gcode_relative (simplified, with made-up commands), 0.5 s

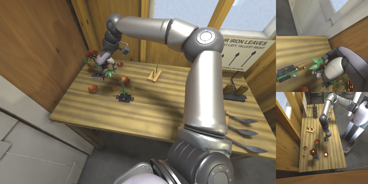R 528 -130 1070, -5 -17 -98, 19 97 -18, 15, tips 13 19 104, 13 56 105, 5 36 61, -8 34 54. Base. Head -31 53. Camera 115 -39 1444, 52 -31 -80, -51 -86 0

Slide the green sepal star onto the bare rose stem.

G91 G1 X-19.5 Y-26.7 Z-27.1 A-0.3 B0.0 C0.4 S13.8
